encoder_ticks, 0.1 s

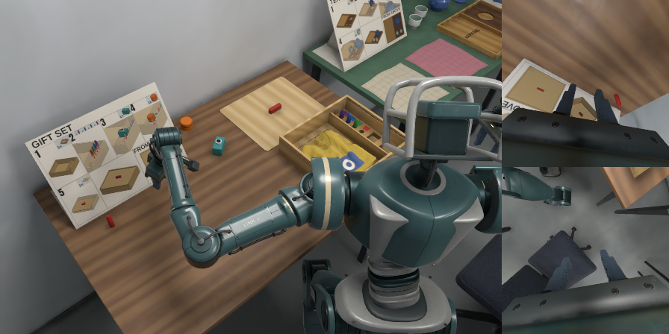R joints 137 79 -118 131 -72 98 -54, 311 -311 177, 1 0 -100, 96 27 0, 55. L joints 100 122 -85 104 77 -95 44, 197 660 136, 11 23 -97, -90 44 0, 35. Torso joints 289. Base. Camera -618 383 1172, 64 1 -76, 2 -100 1
3605,2942,709,3536,1231,3167,1430,55,3190,3436,1085,3236,2928,972,2545,35,289,0,0,2048

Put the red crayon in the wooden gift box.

3605,2942,710,3536,1231,3167,1430,55,3180,3442,1088,3162,2920,997,2484,35,289,0,0,2048
